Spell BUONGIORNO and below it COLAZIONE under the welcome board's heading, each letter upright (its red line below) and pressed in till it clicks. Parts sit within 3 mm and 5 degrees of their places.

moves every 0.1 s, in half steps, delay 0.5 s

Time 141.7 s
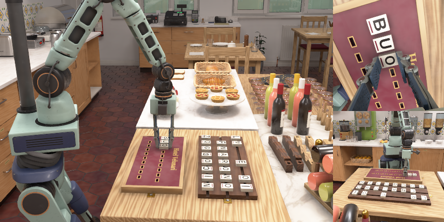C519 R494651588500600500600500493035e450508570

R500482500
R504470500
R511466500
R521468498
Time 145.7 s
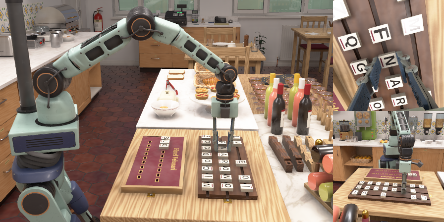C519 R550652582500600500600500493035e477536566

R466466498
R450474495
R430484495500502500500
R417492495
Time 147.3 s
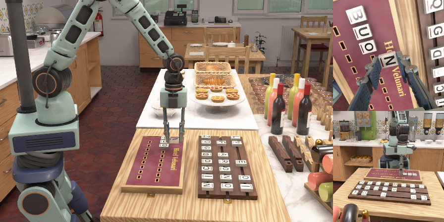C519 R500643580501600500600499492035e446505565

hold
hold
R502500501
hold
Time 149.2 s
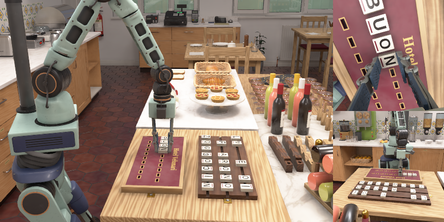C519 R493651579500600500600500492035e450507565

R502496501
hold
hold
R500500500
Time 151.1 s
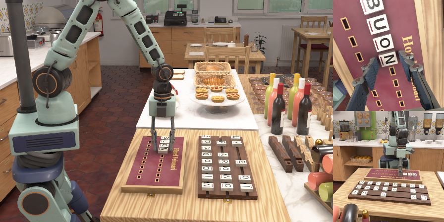C519 R494648579500600500600500492047e446505565

R596496510
R603502511
R598508511
R581514510
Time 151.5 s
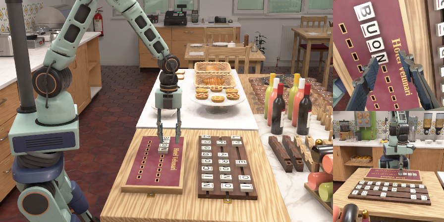C519 R501642580500600500600500492047e445505565

R563518506
R540520505
R523518504
R511512500
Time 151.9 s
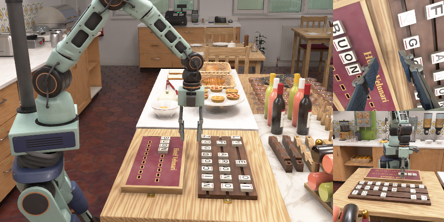C519 R524642582499600500600501492047e460516565

hold
hold
hold
R502500501
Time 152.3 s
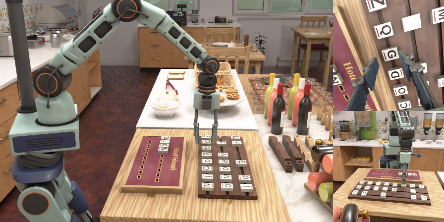C519 R534646583499600500600501492047e467523566

hold
R500504500
R499512502500498500500
R499520502
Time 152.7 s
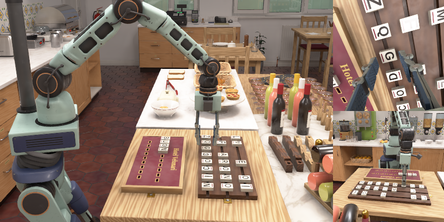C519 R535646583500600500600500492047e468523566

R500524500
R498520499
R498514499
R500508500
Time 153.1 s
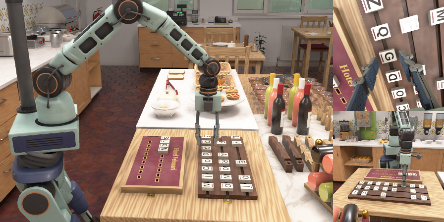C519 R535647583500600500600500492047e468523566

hold
R500502500
R500500500500500500479
hold
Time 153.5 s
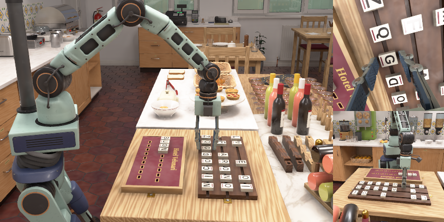C519 R535651583500600500600500493047e469525566

R500500500
hold
hold
hold
R500496500
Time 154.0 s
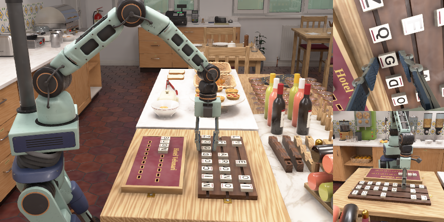C519 R535652583500600500600500493045e470526566

R500482500
R498468499
R491460496
R479464493
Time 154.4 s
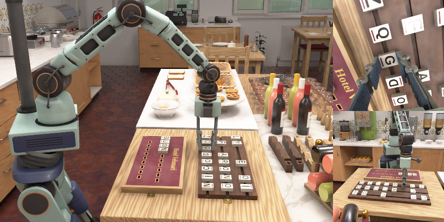C519 R535652583500600500600500493035e470526566

R466470489
R450478484
R435486479
R422492474
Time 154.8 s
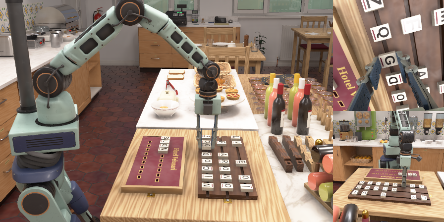C519 R535648583500600500600500493035e468524566

R417496474
R417500474
R417504474
R424510475
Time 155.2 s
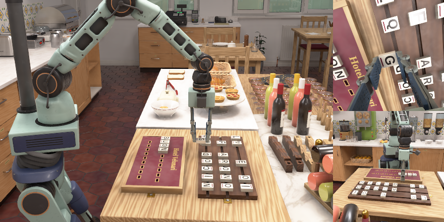C519 R525642580500600500600500493035e458514564

R436516478
R451522482
R467526490
R483524494
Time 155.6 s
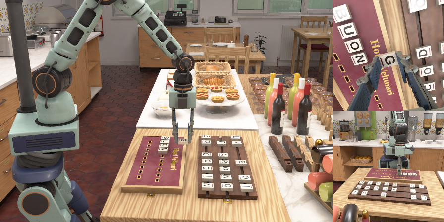C519 R510641576501600500600499493035e450508562

R491514496
R496506498
hold
hold
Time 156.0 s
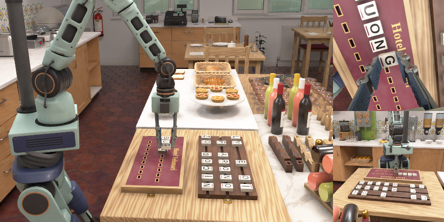C519 R494645571500600500600500493035e444504561

hold
R500502500500502500500
R500504500
R500508500500502500500
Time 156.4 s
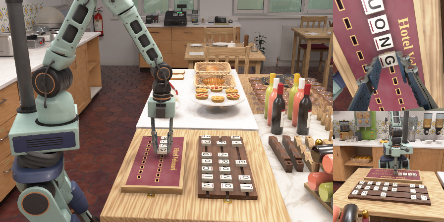C519 R493648570500600500600500493035e445505561

R500510500
R500514500
R500518500
R500518500
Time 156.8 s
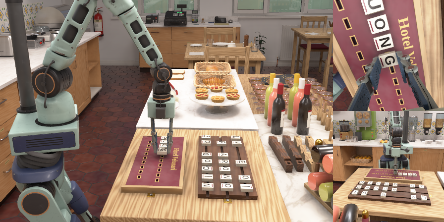C519 R493648570500600500600500492035e445505561

R500520500
R502524501
R500528500
R500530500
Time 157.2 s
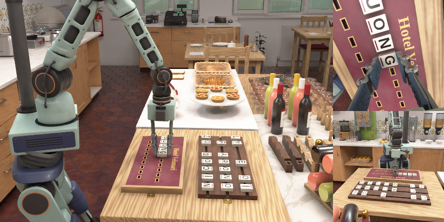C519 R493651570500600500600500491035e447506561

R500526500
R500514500
R500500500
R502498501
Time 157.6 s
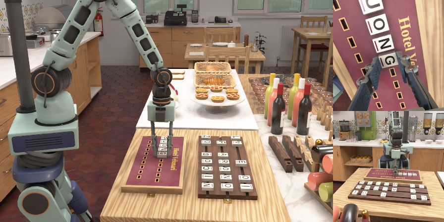C519 R493651570500600500600500491035e448507561

hold
hold
R502496501500500500512
hold
hold
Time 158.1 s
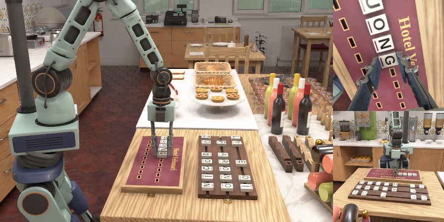C519 R493651570500600500600500491035e447507561

R498500499
hold
hold
R500494500
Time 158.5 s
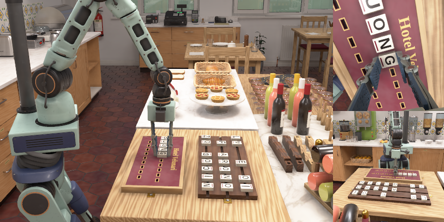C519 R493651570500600500600500491035e447507561

R500482500
R503470497
R510466492
R522470481
R536476468
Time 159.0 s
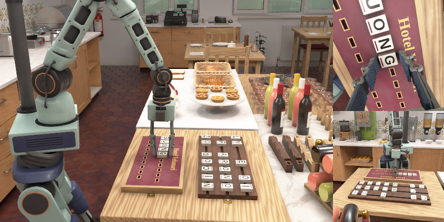C519 R493651570500600500600500491047e447506561

R554482454
R568490441
R577496431
R579500430
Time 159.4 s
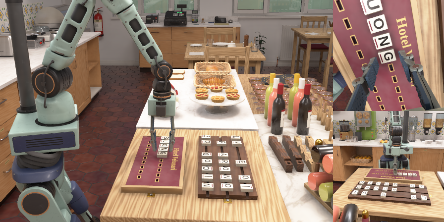C519 R494645569500600500600500491047e443504561

R580502429
R577502431
R579500430501498498500
R579500432
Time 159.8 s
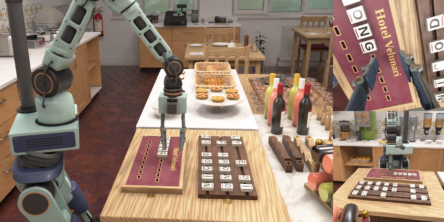C519 R505641560500600500600500491047e446506556

R579500432
R579500432
R580502433
R580504433
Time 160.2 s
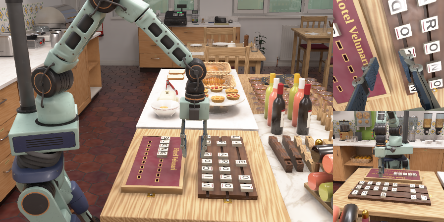C519 R522641544499600500600501491047e455515548

R574510439
R560514448
R546516461
R531518475
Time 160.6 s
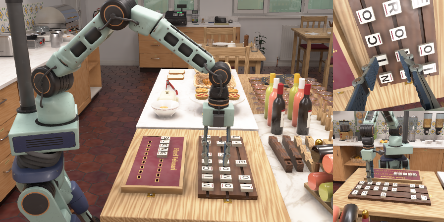C519 R539641529499600501600501492047e465527540

R517516486
R509510495
hold
R500500500498500499500
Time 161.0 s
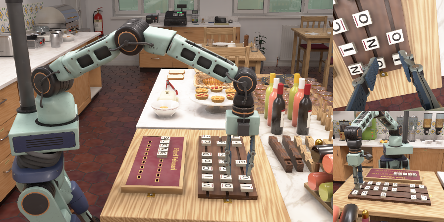C519 R556643514499600501600501492047e476548535

hold
hold
hold
R501512498
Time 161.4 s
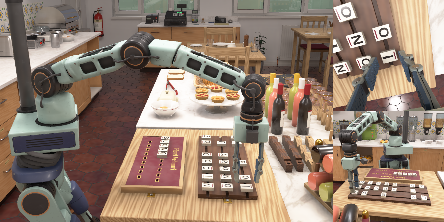C519 R559646511500600501600500492047e478553534

R501522498
R501526498
R500522500
R500516500
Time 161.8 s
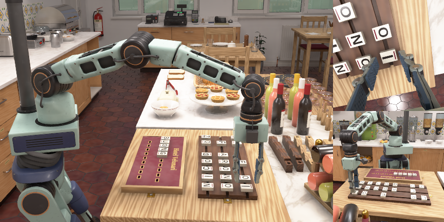C519 R559646511500600500600500492047e478552534

R500510500500500500479
R500506500
hold
hold
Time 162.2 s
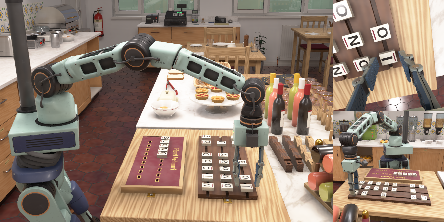C519 R559650511500600500600500492047e479555534

hold
hold
R500498500
R500486500
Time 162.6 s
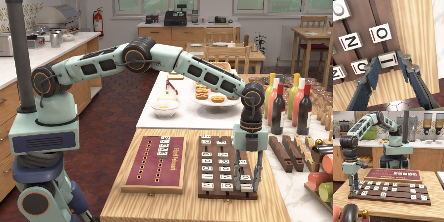C519 R559652511500600500600500492035e479556534

R499472502
R494462504500508500500
R488462508500518500500
R476466515500534500500
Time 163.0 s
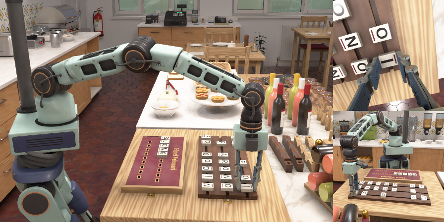C519 R559652511500600500600500492035e479556534

R464474526500552500500
R451482537500572500500
R442490542500588500500
R434496545499596502500
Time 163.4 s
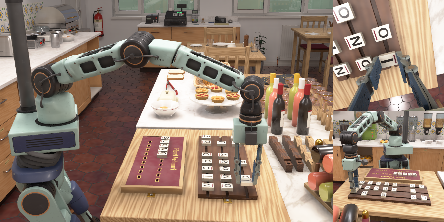C519 R558645512500600500599500485035e477550535

R436498546501596503500
R438500545502594501500
R436500544502594501500
R436498546500596500500
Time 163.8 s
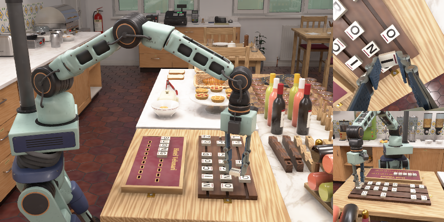C519 R550641518501600500584499446035e472538538

R437498546499596502500
R437500548501596503500
R435500547502596501500
R436498546500596500500
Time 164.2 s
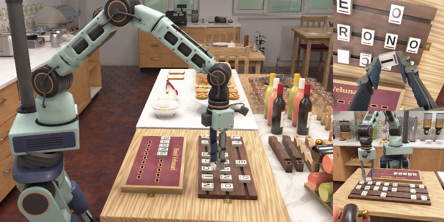C519 R536641528501600500527500404035e466524548

R436498546499596502500
R437500546501594503500
R437502548502594501500
R436504546500582500500
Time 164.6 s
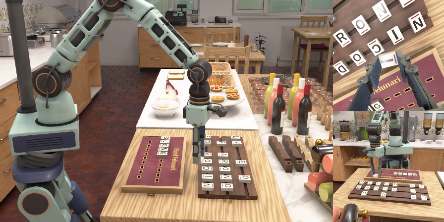C519 R520641540500600500449500414035e457513562

R439506543500562500500
R448514538499544502500
R457522531501528503500
R470528522502514501500
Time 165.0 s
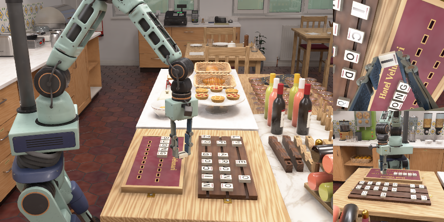C519 R506641550500600500405500470035e449507572

R484526512
R491518505500502500500
R497510503
hold
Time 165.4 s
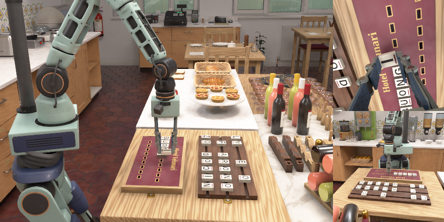C519 R495643558500600500400500503035e444505577

hold
hold
R499502502
R499504502
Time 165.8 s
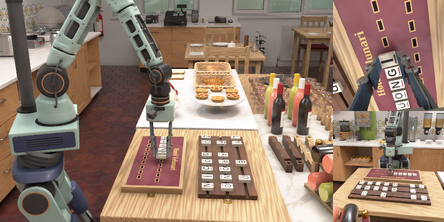C519 R492648561500600500400500508035e445506579

R499508502
R499510502
R500514500
R500516500
R501518498
R500522500
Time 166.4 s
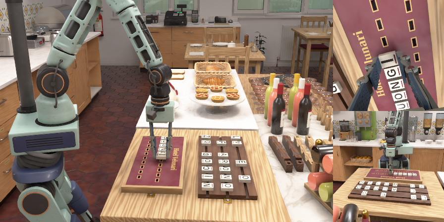C519 R492649561500600500400500508035e446506579

R500526500
R500530500
hold
R500528500
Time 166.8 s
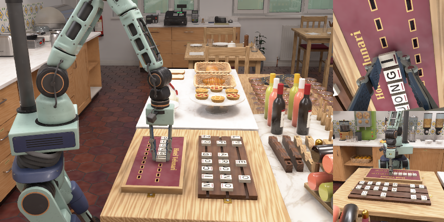C519 R491651561500600500400500508035e448507578

R500514500
R500502500
R500498500
hold
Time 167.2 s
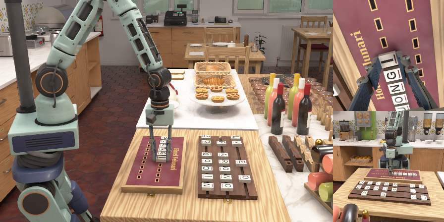C519 R491651561500600501400500508035e448507578

hold
R500500500
hold
hold
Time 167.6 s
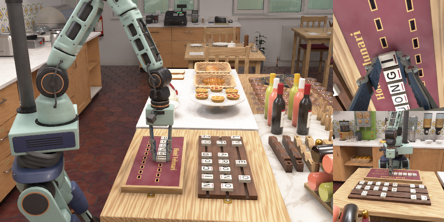C519 R491651561500600500400500508035e448507578

hold
R500500500500500500512
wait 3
R500496500
R500482500
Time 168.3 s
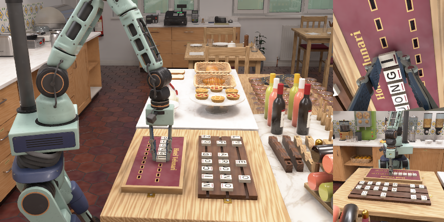C519 R491651561500600500400500508035e448507578

R504470500
R511466496
R521468492
R537474486
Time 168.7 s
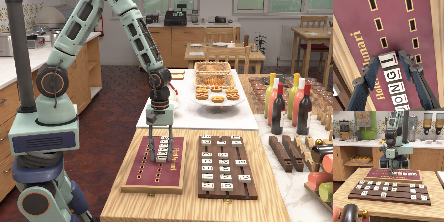C519 R491651561500600500400500508047e448507578

R555480481
R571488473
R585494468
R587500467
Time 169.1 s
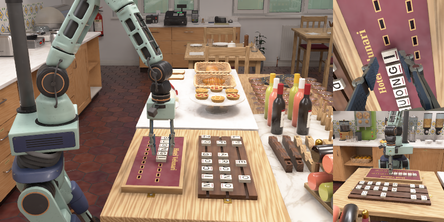C519 R494644560500600500400500508047e443504578

R587502467498500499500
R587500467
R589500468
R590504466
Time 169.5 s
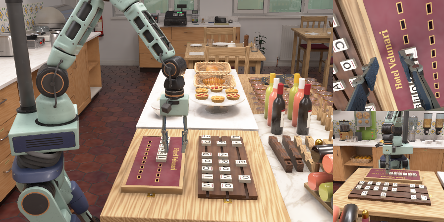C519 R506641555500600500400500508047e448507578

R582508469
R568512476
R552516482
R536520488
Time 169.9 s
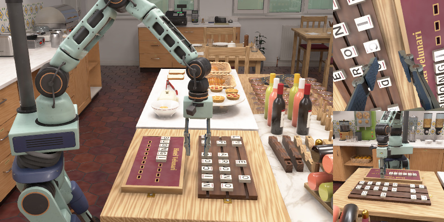C519 R525641548499600500400499508047e460516576

R521518492
R511512496
hold
hold
